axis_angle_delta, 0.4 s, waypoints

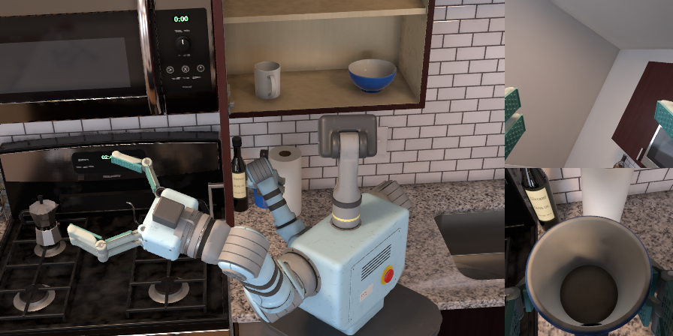R 518 -295 255, 42 -59 -69, -82 -58 -1, 76. L 29 619 887, 85 43 30, 28 -85 44, 120. Camera -732 1097 1435, 59 -63 -51, -74 -67 -3

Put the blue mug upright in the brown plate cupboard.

right position: -4.1 -0.4 14.0; rotation: -0.58 -0.52 -0.62 11.5; gripper: 6.6
left position: -0.1 0.1 0.0; rotation: 0.13 0.06 -0.99 0.1
